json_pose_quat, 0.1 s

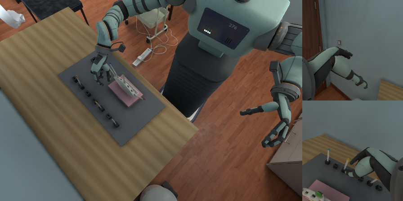R 520 -291 176, 16 43 -89, 97 -24 6, 10, tips 13 23 104, 13 56 105, 5 36 62. L 467 227 394, 72 -43 -54, -66 -67 -35, 81, tips 13 10 103, 18 -89 104, 3 -89 105. Base. Camera 736 29 829, -36 -16 -92, -55 83 8
{"right": {"position": [0.520, -0.291, 0.176], "rotation": [0.119, -0.760, -0.606, -0.202], "gripper": 0.010, "thumb": [0.013, 0.023, 0.104], "index": [0.013, 0.056, 0.105], "middle": [0.005, 0.036, 0.062]}, "left": {"position": [0.467, 0.227, 0.394], "rotation": [0.026, 0.779, -0.407, 0.477], "gripper": 0.081, "thumb": [0.013, 0.010, 0.103], "index": [0.018, -0.089, 0.104], "middle": [0.003, -0.089, 0.105]}, "base": [0.000, 0.000, 0.000]}

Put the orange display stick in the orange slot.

{"right": {"position": [0.527, -0.345, 0.173], "rotation": [0.139, -0.751, -0.604, -0.230]}, "left": {"rotation": [0.025, 0.779, -0.407, 0.477]}}
